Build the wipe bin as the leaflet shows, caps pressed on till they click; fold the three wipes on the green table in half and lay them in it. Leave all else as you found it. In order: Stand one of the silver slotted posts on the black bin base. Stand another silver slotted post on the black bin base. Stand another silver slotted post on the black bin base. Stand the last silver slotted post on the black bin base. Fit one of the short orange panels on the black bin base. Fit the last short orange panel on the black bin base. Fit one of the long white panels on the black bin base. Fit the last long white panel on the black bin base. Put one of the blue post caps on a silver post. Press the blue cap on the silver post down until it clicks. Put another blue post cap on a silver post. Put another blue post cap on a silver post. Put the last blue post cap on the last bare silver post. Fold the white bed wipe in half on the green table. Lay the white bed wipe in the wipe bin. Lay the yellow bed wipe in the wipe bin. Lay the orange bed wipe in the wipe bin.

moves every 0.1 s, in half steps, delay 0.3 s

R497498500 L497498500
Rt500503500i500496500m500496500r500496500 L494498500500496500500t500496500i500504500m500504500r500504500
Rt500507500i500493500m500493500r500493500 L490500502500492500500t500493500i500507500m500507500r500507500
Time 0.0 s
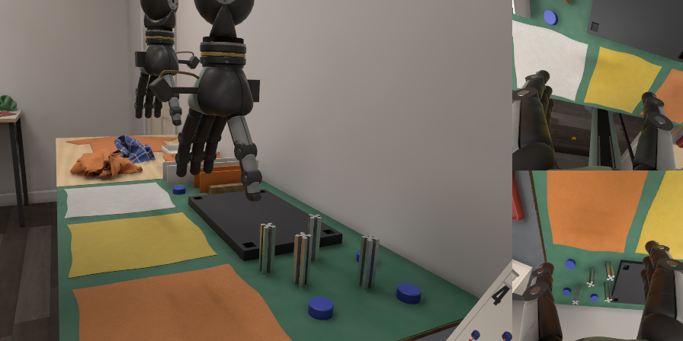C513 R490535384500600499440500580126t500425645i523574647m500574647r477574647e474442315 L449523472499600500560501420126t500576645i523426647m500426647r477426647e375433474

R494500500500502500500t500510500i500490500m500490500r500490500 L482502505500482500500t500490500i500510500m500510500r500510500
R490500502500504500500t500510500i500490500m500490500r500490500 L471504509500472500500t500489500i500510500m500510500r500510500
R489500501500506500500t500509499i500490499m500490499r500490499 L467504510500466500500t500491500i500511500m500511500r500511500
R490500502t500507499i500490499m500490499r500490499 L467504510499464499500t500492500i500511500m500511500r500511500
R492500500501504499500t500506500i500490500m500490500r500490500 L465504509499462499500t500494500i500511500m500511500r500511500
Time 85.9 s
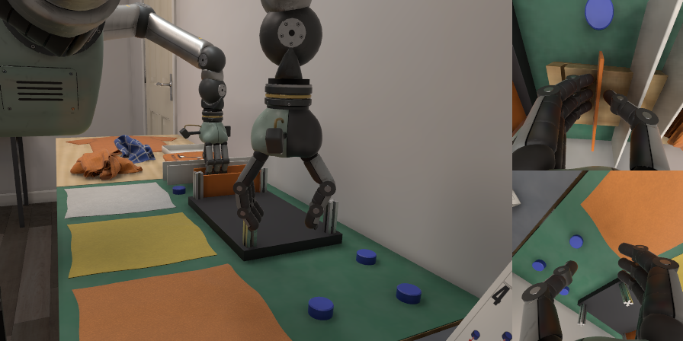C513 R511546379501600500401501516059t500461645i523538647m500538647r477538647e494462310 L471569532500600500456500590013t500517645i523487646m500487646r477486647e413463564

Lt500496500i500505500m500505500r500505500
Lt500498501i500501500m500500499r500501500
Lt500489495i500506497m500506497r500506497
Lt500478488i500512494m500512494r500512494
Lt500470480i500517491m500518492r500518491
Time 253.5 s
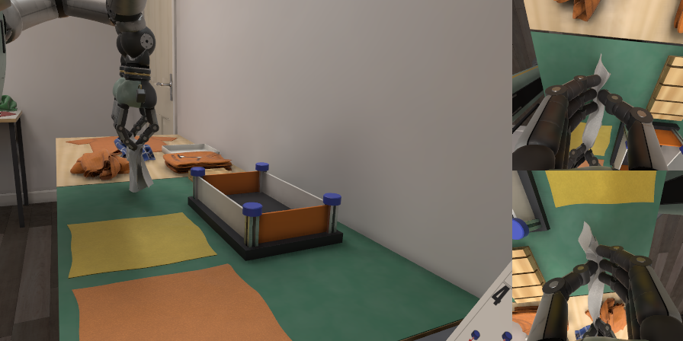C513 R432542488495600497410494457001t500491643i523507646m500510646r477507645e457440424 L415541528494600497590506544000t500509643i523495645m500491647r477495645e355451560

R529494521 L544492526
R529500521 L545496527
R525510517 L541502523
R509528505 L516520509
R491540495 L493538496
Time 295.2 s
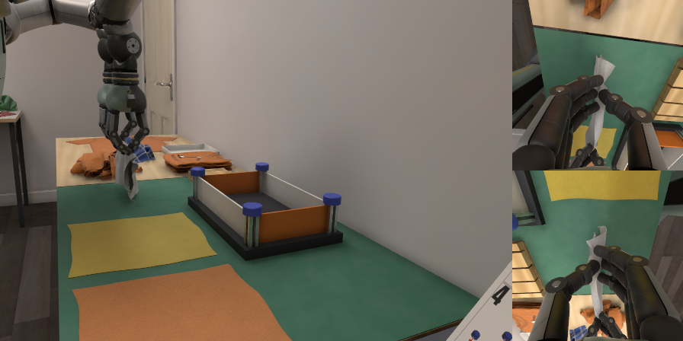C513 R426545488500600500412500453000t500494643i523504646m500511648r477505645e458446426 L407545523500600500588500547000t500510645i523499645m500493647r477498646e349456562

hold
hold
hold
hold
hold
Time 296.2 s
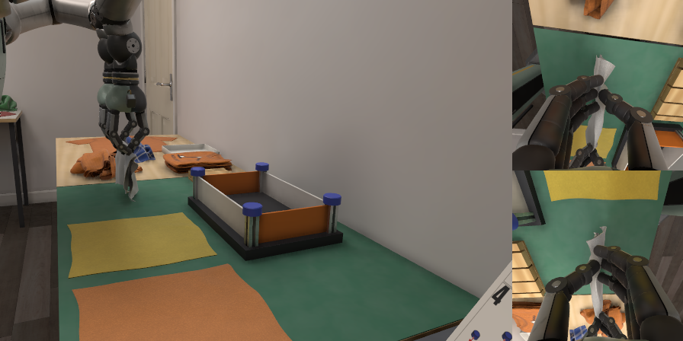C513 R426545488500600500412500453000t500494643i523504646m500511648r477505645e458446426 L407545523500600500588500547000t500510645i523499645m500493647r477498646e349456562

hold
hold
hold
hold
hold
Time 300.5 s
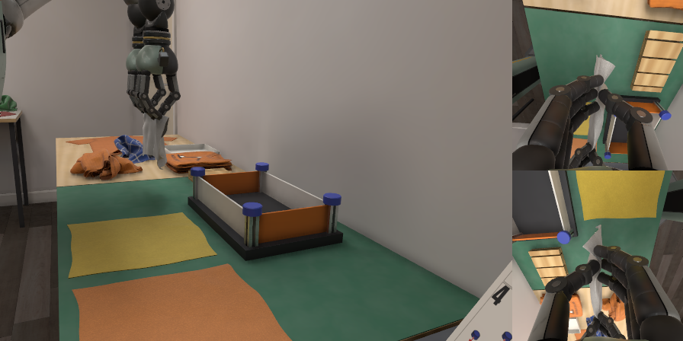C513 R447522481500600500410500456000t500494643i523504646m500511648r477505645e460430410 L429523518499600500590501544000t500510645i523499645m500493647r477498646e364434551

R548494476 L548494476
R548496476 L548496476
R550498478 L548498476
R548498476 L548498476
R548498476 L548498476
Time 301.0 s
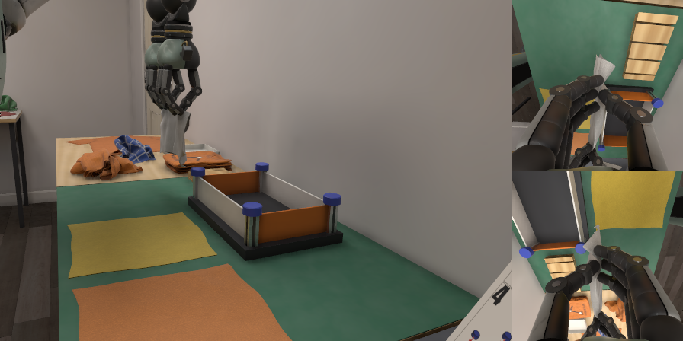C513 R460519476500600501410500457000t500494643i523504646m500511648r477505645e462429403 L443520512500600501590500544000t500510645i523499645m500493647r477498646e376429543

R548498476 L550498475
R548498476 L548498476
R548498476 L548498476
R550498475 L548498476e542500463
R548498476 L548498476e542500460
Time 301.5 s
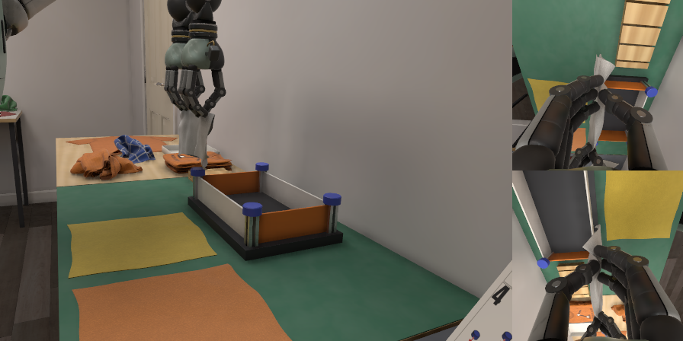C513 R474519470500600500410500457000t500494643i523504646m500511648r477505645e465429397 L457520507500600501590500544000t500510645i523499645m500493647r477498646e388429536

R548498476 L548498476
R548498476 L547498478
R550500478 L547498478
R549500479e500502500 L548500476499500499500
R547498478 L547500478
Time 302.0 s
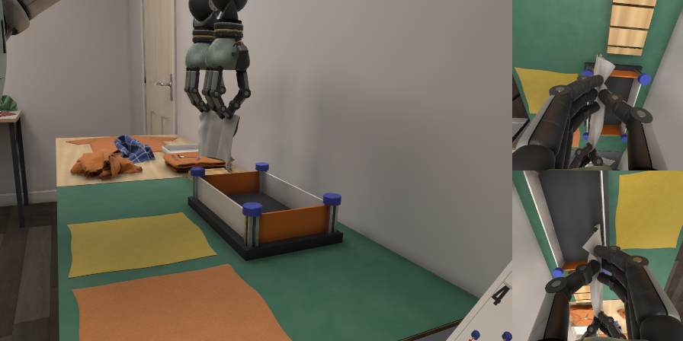C513 R488519464500600500410500457000t500494643i523504646m500511648r477505645e467430393 L471520501500600501590500544000t500510645i523499645m500493647r477498646e400429526

R547496478 L547498478
R547498478 L547498478
R547500478 L547500478
R547502478 L549502479
R549506479 L547506481
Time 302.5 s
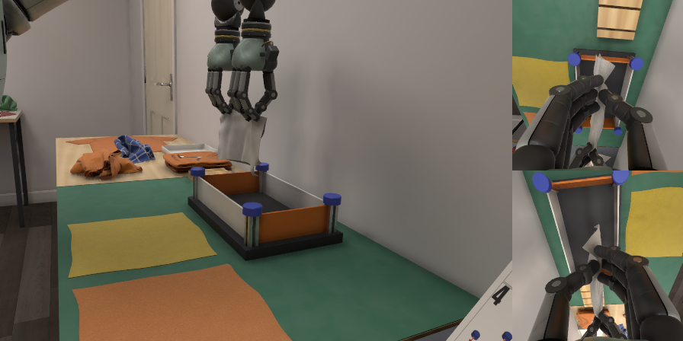C513 R502519458500600501410500457000t500494643i523504646m500511648r477505645e468431391 L484520495500600500590500544000t500510645i523499645m500493647r477498646e410432514

R547512483 L546512482
R543520485 L545520486
R538530491 L538530491
R534536495 L531538496
R524542500 L523542502
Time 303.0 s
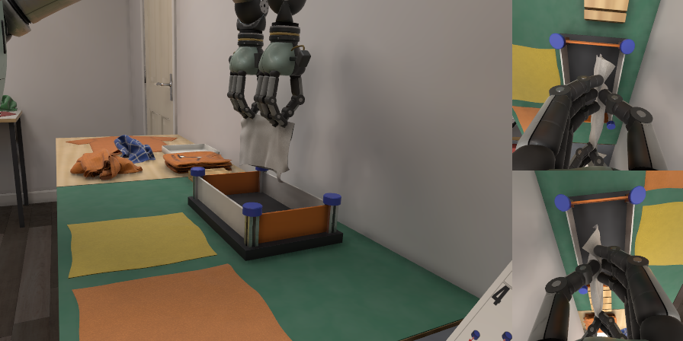C513 R515522453500600500410500457000t500494643i523504646m500511648r477505645e470434392 L498522490500600500590500544000t500510645i523499645m500493647r477498646e420438500

R516542503 L516542503
R509540505e516540515 L509540505
R506534505 L506536505
R506532505 L506530505
R504526504 L503526503
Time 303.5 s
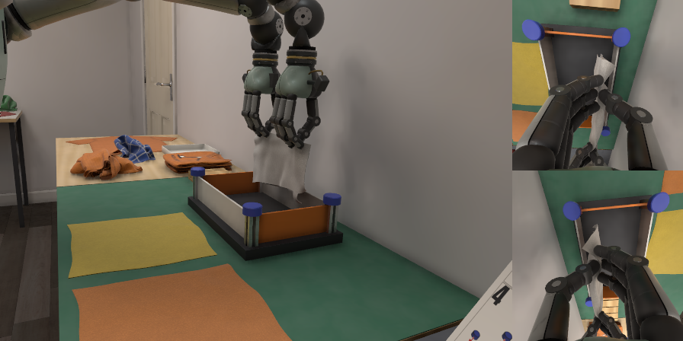C513 R523533453500600500410500456000t500494643i523504646m500511648r477505645e473441396 L506533489500600500590500544000t500510645i523499645m500493647r477498646e427449491

R503520503 L500520503
R501514501 L499516504
R500508503e506526511 L499508504
R499504501 L499504501
L497502500
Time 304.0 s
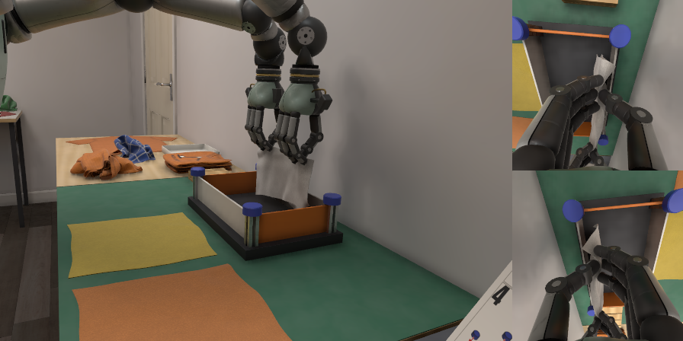C513 R525540454500600500410500457000t500494643i523504646m500511648r477505645e475447398 L508540490500600500590500543000t500510645i523499645m500493647r477498646e430455491

hold
hold
hold
hold
R496498502 L493498502
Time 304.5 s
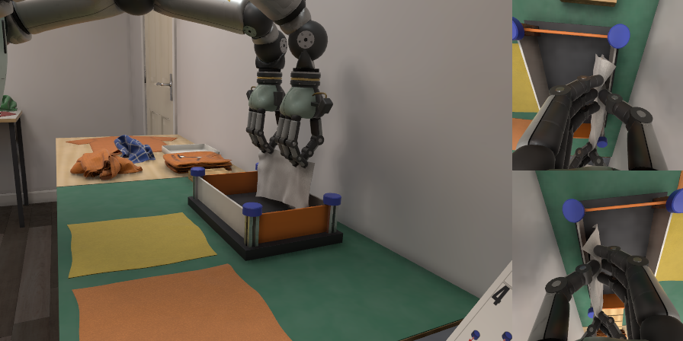C513 R526541454500600500410500457000t500494643i523504646m500511648r477505645e476450398 L509542490500600500590500544000t500510645i523499645m500493647r477498646e430456490

L492498503
L492498503
R496498502
hold
hold
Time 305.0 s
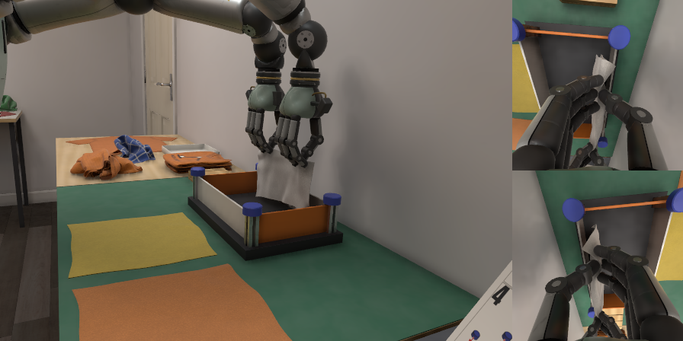C513 R526541454500600500410500457000t500494643i523504646m500511648r477505645e476450398 L508542491500600500590500544000t500510645i523499645m500493647r477498646e430456491

hold
hold
hold
hold
hold
hold
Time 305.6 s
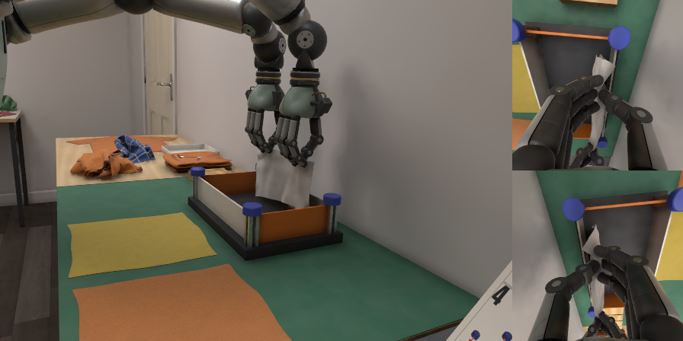C513 R526541454500600500410500457000t500494643i523504646m500511648r477505645e476450399 L508542491500600500590500544000t500510645i523499645m500493647r477498646e430456492

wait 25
Re506522505
Re510532504
Re510536504
hold
R497500500 L496500502
R500500503 L499502501
R504506504499500501500 L503506506500498503500
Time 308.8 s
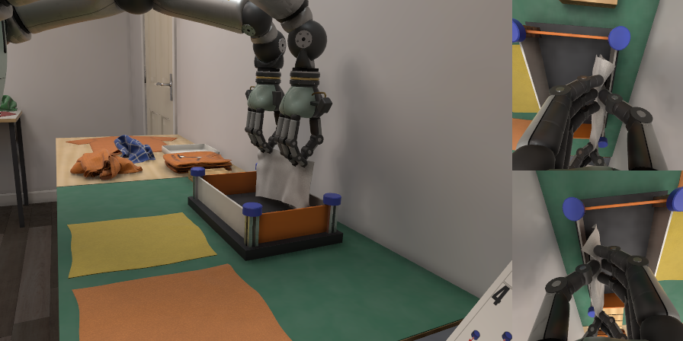C513 R526541455500600500410500457000t500494643i523504646m500511648r477505645e478455398 L508542491500600500590500544000t500510645i523499645m500493647r477498646e430456492

R507512504 L506510505
R503518503497500503500 L504514501499500504500e514544470
R496520499499500504500 L494518500e512548475
R488518495499498504500 L486518495497500503500
R483518492497500503500 L480518493497500503500
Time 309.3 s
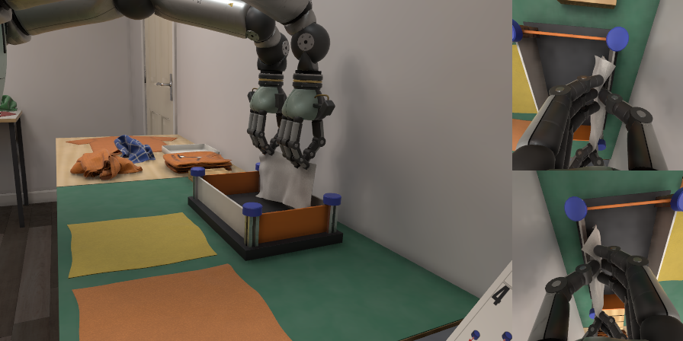C513 R527543455499600500410499456000t500494643i523504646m500511648r477505645e478457401 L510543492499600500590501544000t500510645i523499645m500493647r477498646e431460488

R480518493497500503500 L477518493499500504500
R480518493499500504500 L477520493499500504500
R481518491499500504500 L477520493497500503500
R481518491497500503500 L478518494497500503500
R480518493497500503500 L478516494499500504500
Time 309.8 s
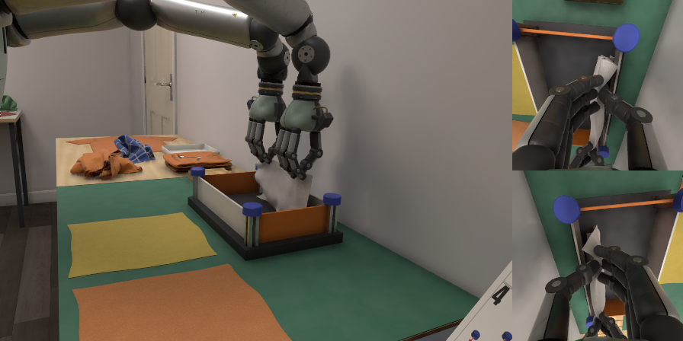C513 R525549454495600498410495456000t500494643i523504646m500511648r477505645e478460402 L507548490495600498590505544000t500510644i523499645m500493647r477498645e433465486

R480518493499500504500e500504503 L478518491499500504500
R480518490499500504500e500502503 L478518491497500503500
R481518491499500504500e500504503 L478518494497500503500
R480518493499500504500 L478518494497500503500
R480518493497500503500 L477520493499500504500
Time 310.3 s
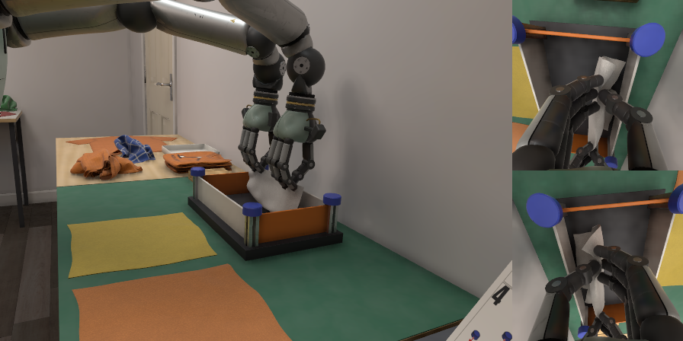C513 R520554452492600496411491456000t500494643i523504646m500511648r477505645e479462400 L503554488491600497589509544000t500510644i523499645m500493647r477498645e432466489

R481518491497500503500 L477518493499500504500
R481518491 L480518493497500503500
R481516491499500504500 L480516493497500503500
R480516493 L478516491
R480516493497500503500 L477518493499500504500
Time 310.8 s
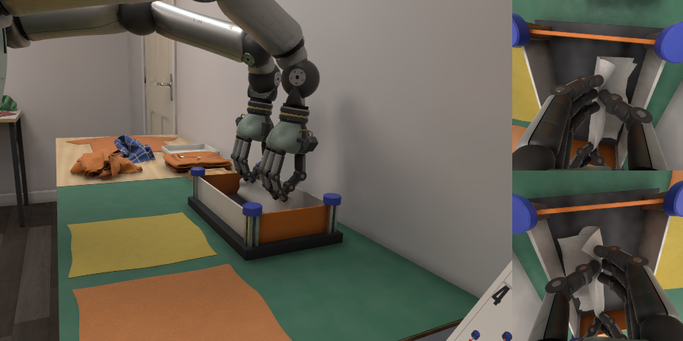C513 R516560450488599494411487456000t500494643i523504646m500511648r477505645e480463398 L498559486488599495589513543000t500510644i523499645m500493647r477498645e432467493

R478518491 L477518493
R478518491499500504500 L478518491497500503500
R481516491 L480516493497498503500
R483516492499500501500 L480518493
R481518491497500503500 L480516493499500501500
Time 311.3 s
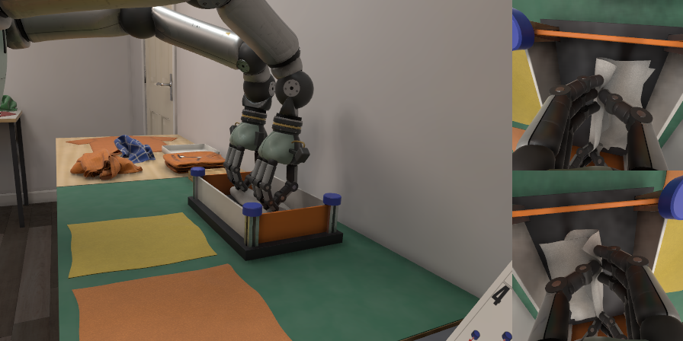C513 R511565448485599493411484457000t500494643i523504646m500511648r477505645e481465396 L494565484485599493589517543000t500510644i523499645m500493647r477498645e432469496

R483516492 L478516494499500504500
R484512494500500503500 L483514495
R488508495 L487510494499500501500
R491506498499500501500 L491504498
R493502499 L494502500
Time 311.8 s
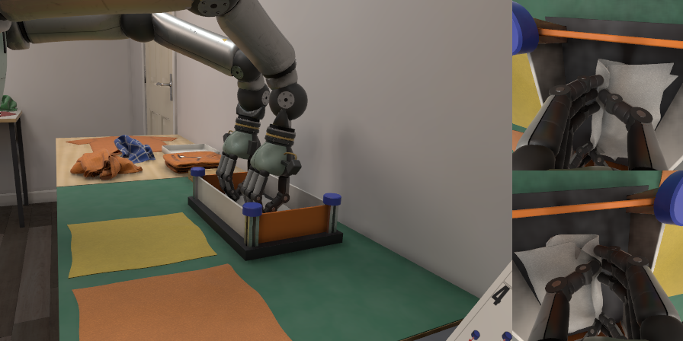C513 R507570445482598491412480457000t500494643i523504646m500511648r477505645e482468394 L489569482482598492588520544000t500510644i523499645m500493647r477498645e431471499

hold
hold
hold
hold
R500498500 L497496500
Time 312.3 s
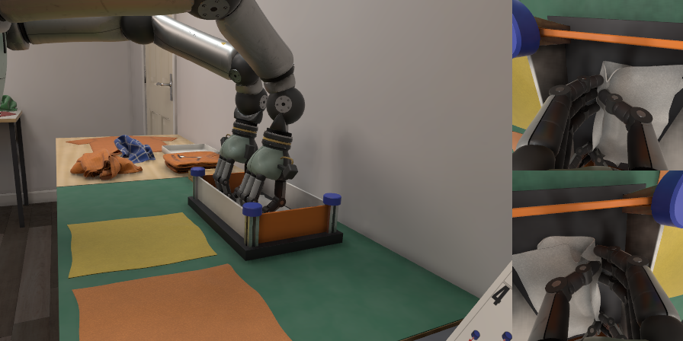C513 R505571445481598491412479457000t500494643i523504646m500511648r477505645e482469393 L488571481481598491588521543000t500510644i523499645m500493648r477499645e431471500

R501494501 L499494501
R503490503501500499500 L502490504
R507486504501500496500 L506486505501500499500
R510480507501500496500 L509482505501500496500
R512476508501500496500 L510478507501502496500
R513474509501500496500 L513474509501502496500
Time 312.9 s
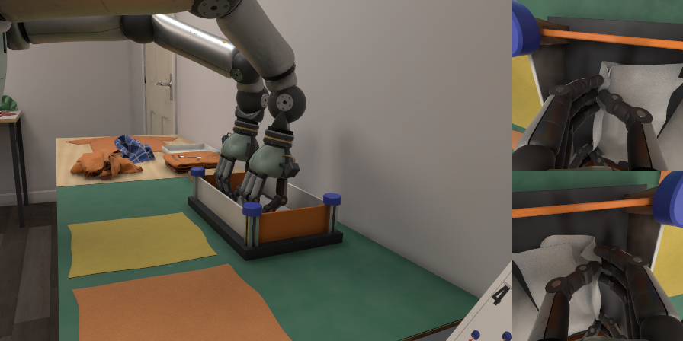C513 R506570445482598492412480457000t500494643i523504646m500511648r477505645e482469394 L489570482482598491588520544000t500510644i523499645m500493648r477498645e431471499

R515472508503500494500 L516472509503500494500
R517470508503500494500 L515470511503500494500
R517468508503500494500 L513470509503500494500
R516470509501500496500 L515472508503500494500
R516472509501500496500 L516472509
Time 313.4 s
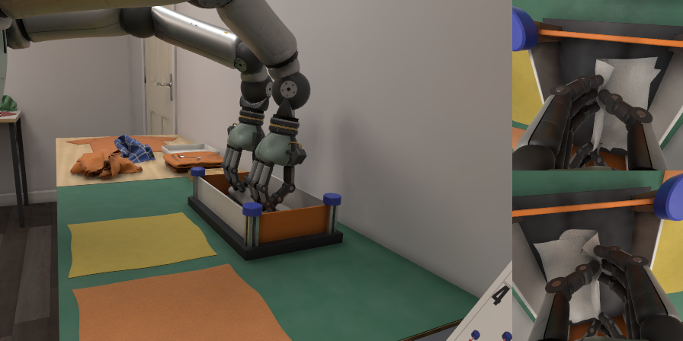C513 R511564447486599493411485457000t500494643i523504646m500511648r477505645e481465394 L493564484486599493589516543000t500510644i523499645m500493648r477498645e431468498

R516470509503500494500 L516472509501500496500
R516470509503500494500 L516470509503500494500
R516470509503500494500 L513470509503500494500
R516470509 L513470509503500494500
R515470508501500496500 L513470509
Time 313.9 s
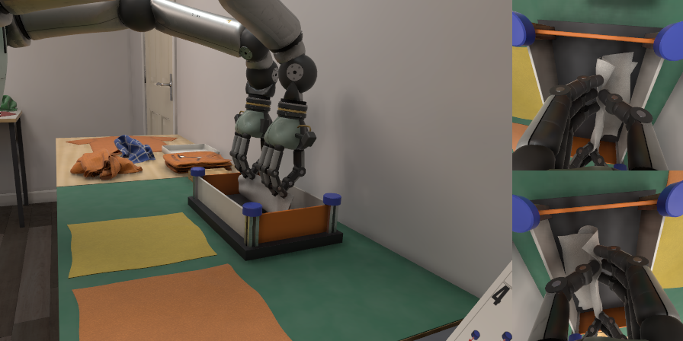C513 R516556450491599495411490456000t500494643i523504646m500511648r477505645e480461396 L499556486490599495589511543000t500510644i523499645m500493647r477498645e431465495

R513470509503500494500 L513470509503500497500
R515470508 L513470506503500494500
R515468508501500496500 L512470508503500494500e499490486
R513468509503500494500 L512468511501500496500e500492482
R512470508 L510470509501500496500e500494482
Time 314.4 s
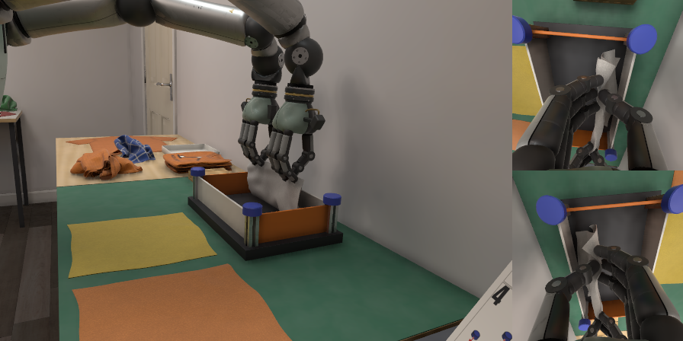C513 R521548453495600497410494456000t500494643i523504646m500511648r477505645e479458398 L504548489494600498590507543000t500510644i523499645m500493647r477498645e432462491

R513472506503500497500 L512472508503500494500e501496484
R512474508501500496500 L510476507e501496487
R509478505501500496500 L507478507501500496500e499496489
R506482503 L503482506e501502493
R503488503501500499500 L502488504e502506491
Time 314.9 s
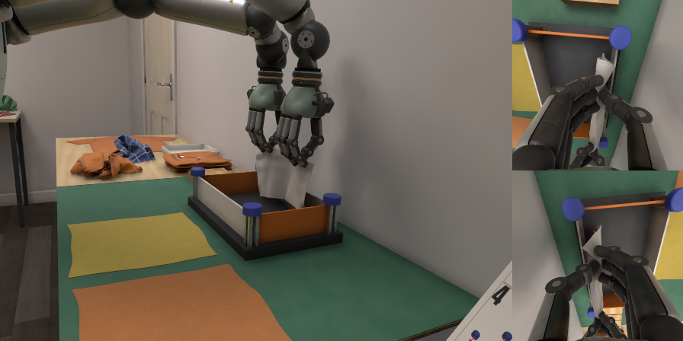C513 R526541455498600499410498456000t500494643i523504646m500511648r477505645e477455401 L509541491498600499590502543000t500510644i523499645m500493647r477498645e431459488

R500492503 L499492501e502506491
Le503508494
hold
R496498499
hold
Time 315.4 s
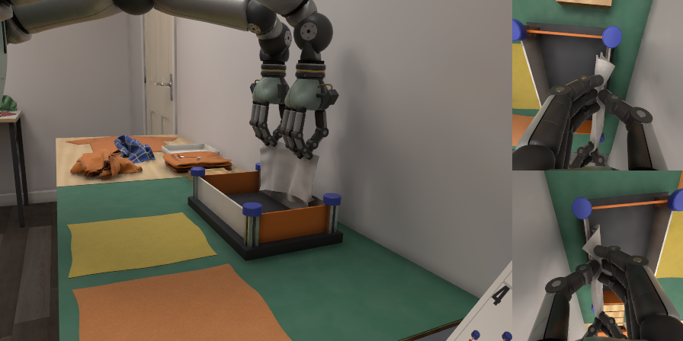C513 R528537456500600500410500456000t500494643i523504646m500511648r477505645e476453403 L511537492499600500590501543000t500510644i523499645m500493647r477498645e431457487

hold
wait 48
R496502499 L494502500
R494506497 L493506499
R490512496499500501500 L491512498499500501500
R488516495497500503500 L489518498
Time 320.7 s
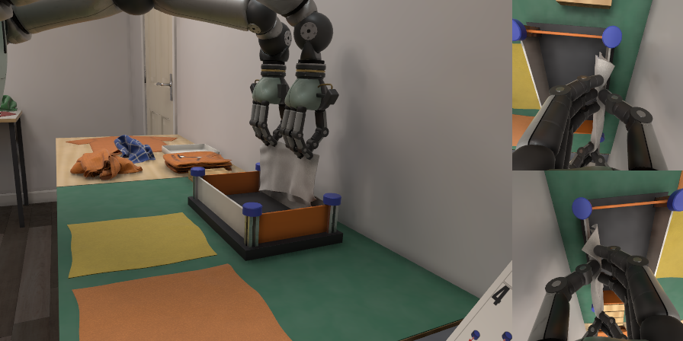C513 R528537456500600500410500456000t500494643i523504646m500511648r477505645e476453403 L511537492500600500590501543000t500510644i523499645m500493647r477498645e431457487

R486522495496500504500 L484524497499500504500
R484524494497502506500 L483524495499498504500
R483524492497502506500 L480524493497500506500
R480522490497500506500 L477522493497500506500
R477522490497500506500 L475522491497500506500
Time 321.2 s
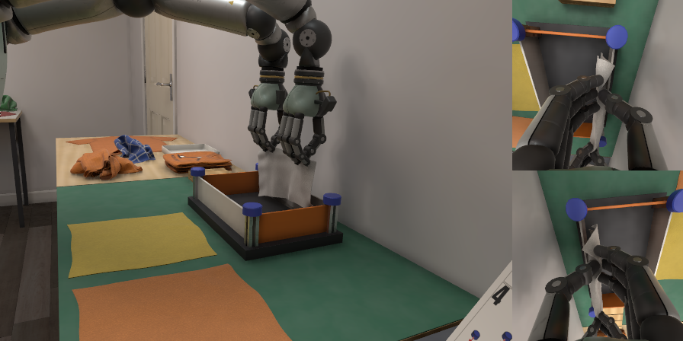C513 R527541455498600498410497456000t500494643i523504646m500511648r477505645e476455403 L509542491498600499590503543000t500510644i523499645m500493647r477498645e431458488

R478522491497500506500 L477522493497500506500
R478522491497500506500 L477522493496500507500
R480522490497500506500 L477522493496500507500
R480522490496500507500 L478522491497500506500
R478522491495500506500 L478522491497498506500
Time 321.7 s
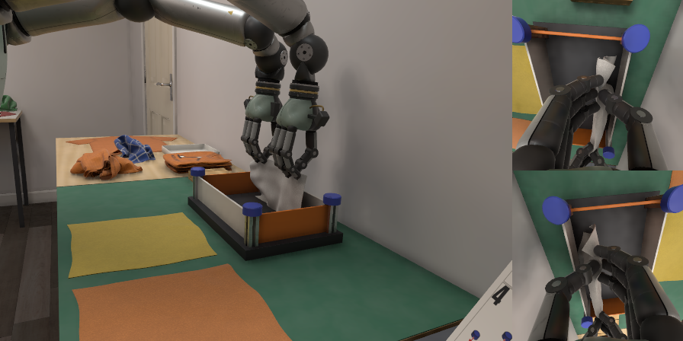C513 R522548453492600496410491457000t500494643i523504646m500511648r477505645e478458402 L504548489492600497590508543000t500510644i523499645m500493648r477498645e431461489

R478522491496500504500 L477522493496498504500
R478522491497500506500 L477522493496500504500
R478520491497500506500 L477520493496500507500
R477522490496500507500 L477522490496500507500
R480520490497500506500 L477522490497500506500
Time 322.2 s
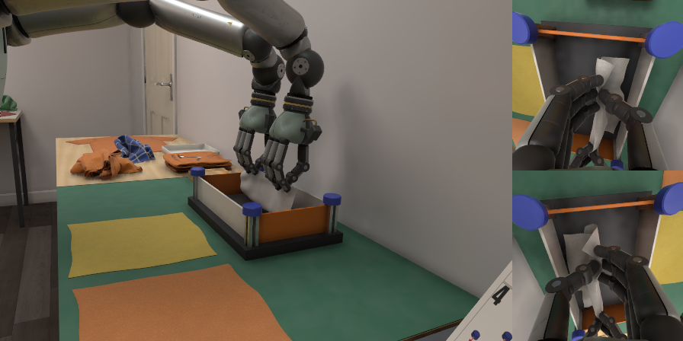C513 R517555450487599493411485457000t500494643i523504646m500511648r477505645e479462402 L500555486486599494589515544000t500510644i523499645m500493648r477498645e432463490

R478520491497500506500e498504509 L477520493497500506500
R477520490497500506500e496498510 L477520493497500506500
R477520490497500506500 L475522491497500506500
R480520490497500506500 L475522491497500506500
R478522491496500507500 L478520491496500507500
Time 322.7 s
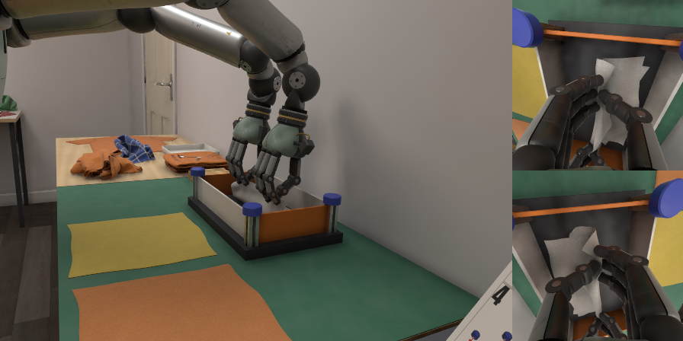C513 R512561448481598490412478458000t500494643i523504646m500511648r477505645e479464401 L494561484480598491588522543000t500510644i523499645m500493648r477498645e432466491

R478522491496500507500 L478520491496500507500
R478520491497500506500 L478522491496500504500
R481518491499500504500 L480518493497500503500
R481516491499500504500 L481516494499500504500
R486510495497500503500 L486510495499500504500
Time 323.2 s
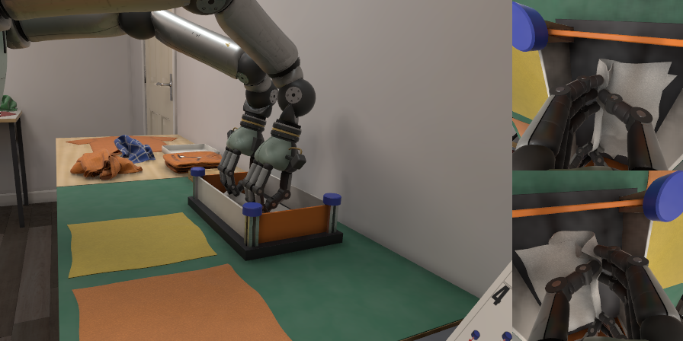C513 R507567445474596487414471458000t500494643i523504646m500511648r477505645e479467402 L489567481474596488586529542000t500510644i523499645m500493648r477498645e433470491

R491506498 L489506498
R494502497499500501500
R496500499 L494500500
hold
hold
